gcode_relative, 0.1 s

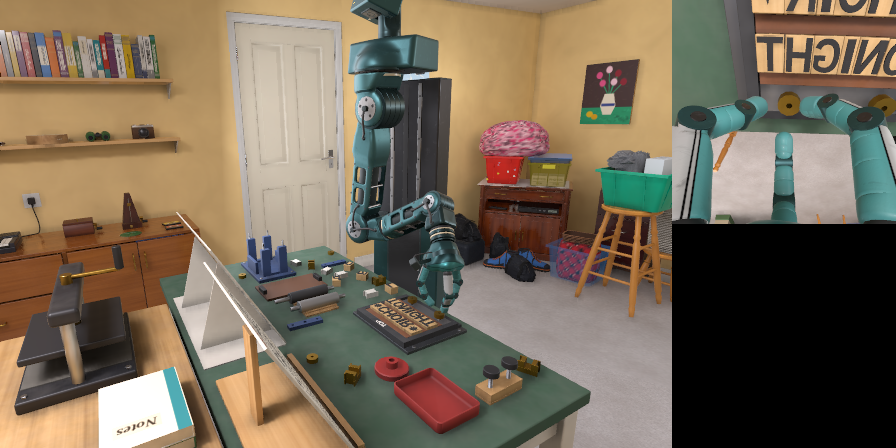R 165 230 65, 2 1 -100, -78 -62 -2, 35, tips 0 -26 152, 22 13 152, -22 13 152. Base. Camera 1060 601 526, -76 -59 -26, -61 79 -3

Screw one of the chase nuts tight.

G91 G1 X-0.2 Y6.2 Z4.7 A0.2 B-0.5 C2.0 S35.6
